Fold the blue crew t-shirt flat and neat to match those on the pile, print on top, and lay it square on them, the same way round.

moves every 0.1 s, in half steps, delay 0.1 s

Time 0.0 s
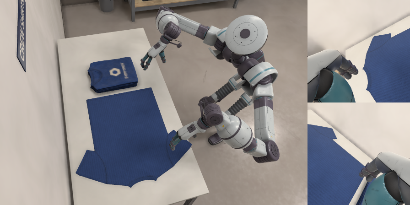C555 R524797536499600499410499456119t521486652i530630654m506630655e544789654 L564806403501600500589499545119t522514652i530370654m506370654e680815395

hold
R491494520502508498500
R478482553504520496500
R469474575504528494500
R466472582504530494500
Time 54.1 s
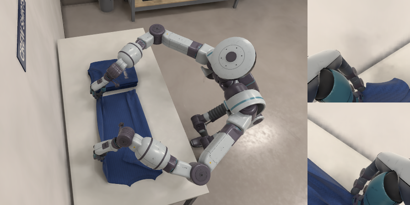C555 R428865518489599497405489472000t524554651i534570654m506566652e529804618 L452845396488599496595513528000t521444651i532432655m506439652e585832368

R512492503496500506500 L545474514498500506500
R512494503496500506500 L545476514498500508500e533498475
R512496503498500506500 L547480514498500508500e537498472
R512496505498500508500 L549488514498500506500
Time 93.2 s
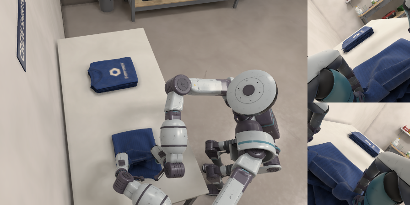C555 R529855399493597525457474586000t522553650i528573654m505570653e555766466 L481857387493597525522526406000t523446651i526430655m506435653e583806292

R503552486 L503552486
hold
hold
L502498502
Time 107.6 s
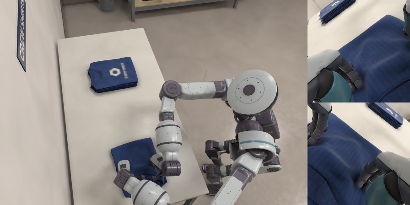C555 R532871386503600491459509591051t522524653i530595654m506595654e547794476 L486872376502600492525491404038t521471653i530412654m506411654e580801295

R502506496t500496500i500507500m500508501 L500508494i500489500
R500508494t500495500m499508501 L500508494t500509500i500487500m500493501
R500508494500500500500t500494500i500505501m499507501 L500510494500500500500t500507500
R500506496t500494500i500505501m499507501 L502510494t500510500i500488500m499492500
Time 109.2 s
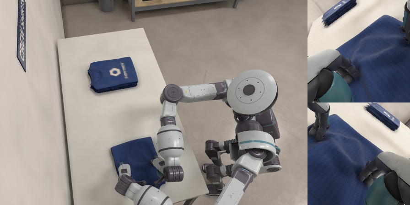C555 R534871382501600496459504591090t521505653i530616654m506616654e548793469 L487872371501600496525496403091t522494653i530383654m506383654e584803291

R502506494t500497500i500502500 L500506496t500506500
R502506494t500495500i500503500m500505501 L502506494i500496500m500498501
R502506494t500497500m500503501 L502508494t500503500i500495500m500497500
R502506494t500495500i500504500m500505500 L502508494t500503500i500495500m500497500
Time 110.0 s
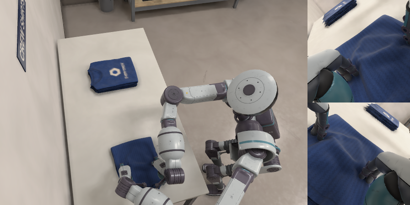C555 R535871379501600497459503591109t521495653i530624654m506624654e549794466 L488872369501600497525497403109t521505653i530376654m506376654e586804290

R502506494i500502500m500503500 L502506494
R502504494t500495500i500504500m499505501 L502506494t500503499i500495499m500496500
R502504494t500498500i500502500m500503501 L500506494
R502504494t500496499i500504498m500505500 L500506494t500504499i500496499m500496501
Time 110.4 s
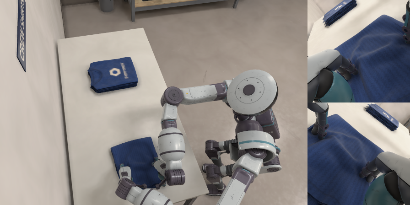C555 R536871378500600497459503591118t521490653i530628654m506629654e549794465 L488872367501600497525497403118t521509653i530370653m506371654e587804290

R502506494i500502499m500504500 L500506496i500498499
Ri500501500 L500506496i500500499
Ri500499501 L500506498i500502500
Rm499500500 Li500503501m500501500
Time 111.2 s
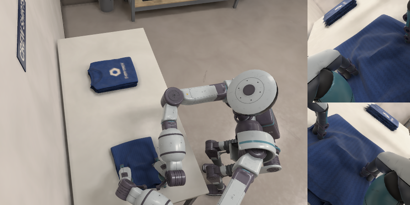C555 R536871377500600497459503591119t521487652i530630654m506632654e549794464 L488872367501600497525497403119t521513652i530374654m506368654e587804289

Ri500499500 Li500508502
Rm500498501 Li500508502
Lm500502500
Rm500497500 Li500504501m500502500
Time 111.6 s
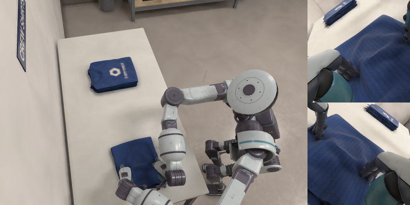C555 R536871378500600497459503591119t521487652i530629654m506631655e549794464 L488872367501600497525497403117t521513652i530380656m506370655e587804289

hold
Li500502500
R498492498 L500496498i500501500
R498470500500500500500i500501500m499497501 L500474498500500500500e500484500
R498452500 L500454500i500501500
R500444502502500500500m500499500 L500442502502500500500i500496499
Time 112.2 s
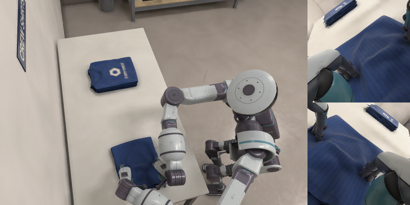C555 R536868378500600497459503591119t521487652i530629654m506629654e549792464 L488870367501600497525497403116t521513652i530381656m506371655e588803289

R498452506t500503501i500496501m501498500 L498452506502500500500t500497501i500494499m500502500
R494470510502500500500 L494468510i500493499
R491482518t500505501i500496501m500498500 L493480514t500495501i500499499m500502500
R491484522t500504501m500500499 L491484518t500498501i500499500m500499500
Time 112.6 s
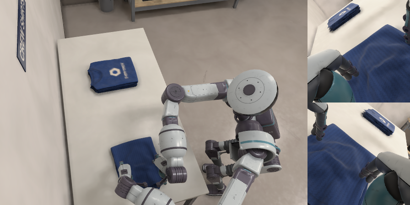C555 R536859379500600498459502591117t521489653i530626655m506626655e550787465 L488860368500600499525499403116t521511653i530375655m506373655e588800289

R493480524t500512503i500493502m500497500 L491480520t500491502i500504501m500502500
R493478526500498500500t500502500i500498500 L491478522t500499500i500495499m500501500
R491478528t500501499i500498499m500495500e497476528 L491478522502498500500t500497500i500498499m500504500
R489478532502498500500i500500499m500495500 L489478527i500500498m500504500e486484511
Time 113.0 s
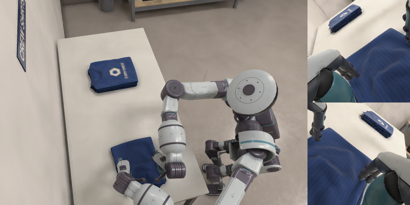C555 R534855384500600499458501591104t521498655i530621656m506624655e549784471 L486856372501600499525499403106t521504654i529380656m506374655e585799291

R488480535t500501499i500497499m500495500 L489480529t500498500i500505499m500507500
R488482537t500504500i500496500m500495500 L487482531500500502500t500498499i500505498
R486488539t500505500i500496500m500495500 L487490531t500495499i500506499m500506500
R486494539502500500500t500505500i500495500m500495500 L485494533502498500500t500497500i500503500m500505500
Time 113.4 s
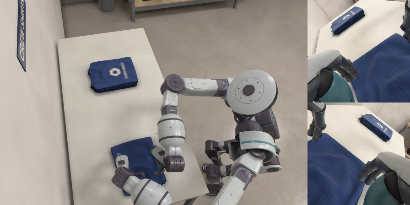C555 R532851391500600499457501590099t521498653i530618655m506617654e549780477 L484852378500600500526499403099t522502654i529384655m506381655e582796294

R486498541t500504500m500495500 L486498535t500496500i500505500m500505500
R486500541t500504500i500495500m500495500 L486500535t500495500i500505500m500505500
R486500543500498500500t500504500i500495500m500495500 L486500537t500492500m500505500
R486500545t500504500i500495500m500495500e502480544 L484500539t500496500i500505500m500505500
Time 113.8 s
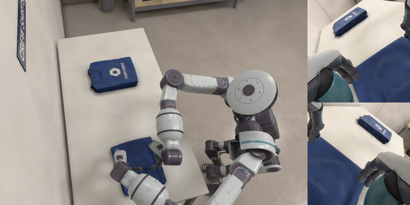C555 R529850399500600500457500590087t522504653i530612655m506611654e548779486 L481851385501600500527500404087t522496653i529390655m506388655e577796298

R486500545t500504500i500495500m500495500e508462538 L484500539t500496500i500505500m500505500
R486500545t500504500i500495500m500495500e513446533 L484500537500498502500t500496500i500505500m500505500e475492523
R486502543t500506500i500495500m500495500e515444529 L486502537i500505500m500505500e477492521
R484498543t500504500i500495500m500495500e517444527 L486500537t500496500i500505500m500505500e479494521
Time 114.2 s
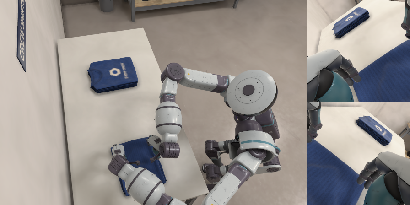C555 R526850409500600500456500590076t522509653i530605655m506604654e550772494 L477851393501600500527500404075t522491653i529396655m506394655e572796302

R486500543t500506500i500495500m500495500e515458529 L486502539t500494500i501505500m500505500e479498525
R486500543i500495500m500495500e509476534 L486502537t500496500i501504500m500505500
R488502541t500506500i500495500m500495500 L486502535t500494500i500505500m500505500
R488502539i500495500m500495500 L485504533i500505500m500505500
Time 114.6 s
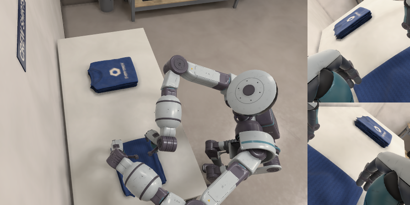C555 R523850418500600500456500590063t522515653i530599655m506598655e553763500 L474851401500600500528500404063t522485653i530402655m506400655e567795307

R488502537t500506500i500495500m500495500 L487502531500498500500t500494500i500505500m500505500
R489502532500498500500t500504500i500495500m500496500 L489502531i500504500m500505500
R489502531t500506500i500495500m500495500 L489502527t500494500i500505500m500506500
R491502526i500495500m500495500 L491502524i500504500m500505500
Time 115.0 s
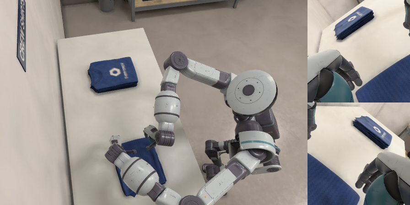C555 R521851426500600500456500590051t522521653i530593655m506592654e553763507 L472852408500600500528500404051t522479653i530408655m506407655e563795312

R493502518t500504500i500496500 L493502516t500496500i500503500m500504500
R498502508t500504500 L496502508t500496500
Rt500506499i500496499m500498499 Lt500494499i500504499m500502499
Rt500501500i501500500m499500500 Lt500499500i500501500m499500500
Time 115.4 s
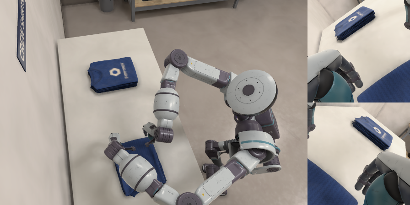C555 R519851430500600500455500590040t522526653i530587655m506587654e554763511 L470852411500600500528500404041t522474653i530413655m506413655e561795315

Rt500501500i500501500 Lt499500500i500499500
Rt500499500
R498502502m500501500 L500502500
R496514504 L496514504e494498506
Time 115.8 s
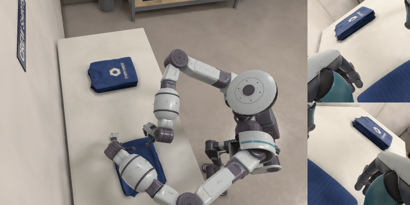C555 R519851430500600500455500590038t522529653i530587654m505587654e554763511 L470852411500600500528500404038t521471653i530413654m505413655e561795315

R494530508 L492530508e490504510
R495542512 L489542513
R493548514500502500500 L489548513
R493546512 L489546513500498500500
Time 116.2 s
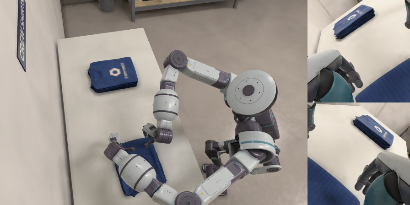C555 R519856431500600500455500589039t522528653i530587654m505588654e553766512 L469858413500600500528500404038t521471653i530413654m505413655e560797316

R494538508e494518498 L490538510
R498526506e498506500 L494526506
R500518502 L500516502
R500512500 L500512500
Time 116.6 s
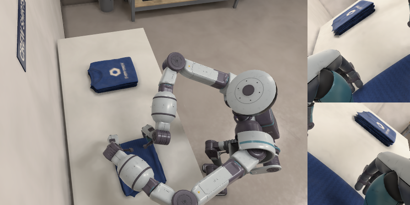C555 R517864433500600500456500590039t522528653i530587654m505588654e552770512 L467866415500600500529500404038t521471653i530413654m505413655e558800319

R500510500 L500510500
R500512500 L500514500
R500514500 L500514500
R500514500 L500514500
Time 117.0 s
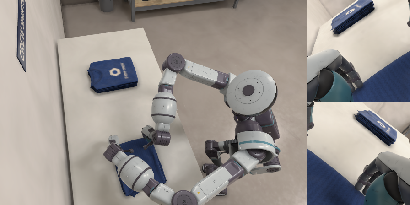C555 R517867433500600500456500590039t522528653i530587654m505588654e551772512 L467868415500600500529500404038t521471653i530413654m505413655e558802319

R500512500 L500514500e502500500
R500512500 L500512500e502498500
R500512500 L500510500
R500516500 L500514500
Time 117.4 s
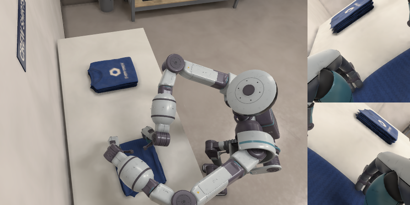C555 R517869433500600500456500590039t522528653i530587654m505588654e551773511 L467871415500600500529500404038t521471653i530413654m505413655e557802319

R500512500 L498514500
R500510500 Lt501500500m501500500
L500508500
Rt499500501i500501501
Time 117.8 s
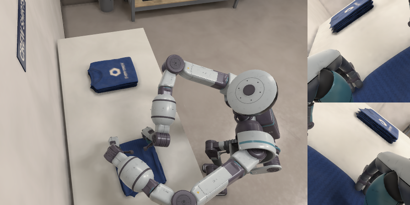C555 R518871433500600500456500590038t522529653i530586654m505587654e550774511 L467872415500600500529500404038t521471653i530413654m506413654e557803319

Rm501500501
hold
Rt500501500i500499500m500499500 Lt500498500m500501500
R500506498t500504499i500497499 L500508498t501496500i500501500
R500506496t501509498i500494499m500498499 L502508496t501486497i500507498m500504499
R500506496t501515497i500491498m500496499 L502508494t502475493i500515496m500508498
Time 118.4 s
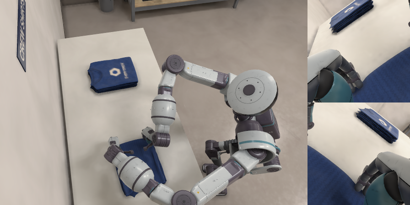C555 R518871433500600500456500590034t521531653i530584654m506586654e550774511 L467872415500600500529500404035t521469653i530414654m506414654e557803319

R502504496t502521494i500487496m500493498 Lt503468489i499521494m500511497
R502504494t503528490i500482494m500490497 L500506496t503476491i499517495m500510497
R502504494t502523491i500485495m500491497 L502504494t502484494i500513496m500508498
R500502494m500493499 L502504494
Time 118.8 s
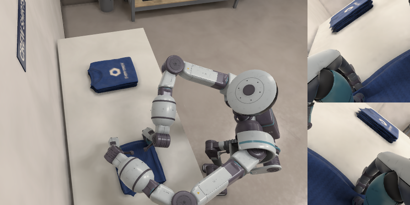C555 R518872432500600500456500590005t523551648i530573651m506578652e550774510 L468873414500600500529500404003t523448648i529426651m506424651e558803318

R502502494t501517494i499486496m500494499 L502506494i500514496m500506499
Ri499485496m500494499 L502506494t501486495i499513496m500506499
R502504496t501518493i500484495m500494498 Lm500507499
R500504494t501516494i500485495m501494499 L502506494t501487495i500513496
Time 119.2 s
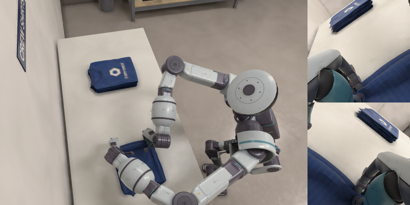C555 R518872431500600500456500590002t523551649i529573653m506575652e550774509 L468873413500600500529500404002t523448649i529426652m506426652e558803317

R502504494 L502506494t502484494i500516495m501507498
R502504494t501516494i499485495 L502506492t502483494m501507498
R502504494t501520492i499482494m500493498 L502506492t502480492i500518494m500508497
R500504494t502523490i500480493m500492497 L502508492t502477490i500520492m500510496
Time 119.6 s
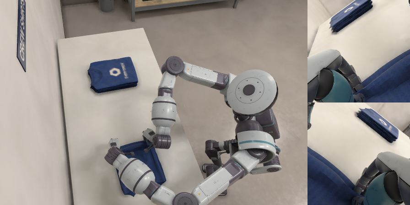C555 R519871430499600500456500590002t523551650i529573653m506574653e550774508 L468872412500600500529500404001t523448650i529427653m506427653e559804317

R500504494t502525489i500479492m500491497
R502504494 L502508494t502476489i499520492
Rt502526488i499479491m500491496 L502508492i499521492m501510496
R502506496i499478491 L502508492
